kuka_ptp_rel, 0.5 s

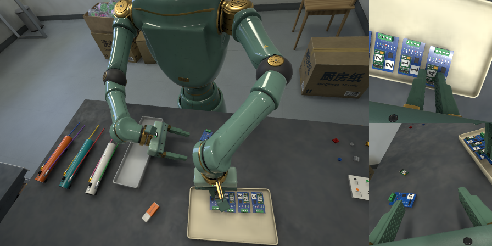R joints 76 -4 -59 51 -97 79 -90, 548 171 69, -23 85 -48, 97 26 -1, 82. L joints 101 36 -94 60 -124 97 13, 661 319 42, 12 6 -99, 29 -96 -2, 15. Torso joints 249. Camera 820 384 664, -49 -34 -80, -36 92 -17

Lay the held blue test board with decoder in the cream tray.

R: PTP_REL {A1 0.02, A2 -0.03, A3 0.01, A4 -0.12, A5 0.03, A6 0.04, A7 -0.09}
L: PTP_REL {A1 -0.99, A2 -0.29, A3 0.17, A4 -0.85, A5 0.03, A6 -1.02, A7 -0.01}
L: GRIP(0.0)
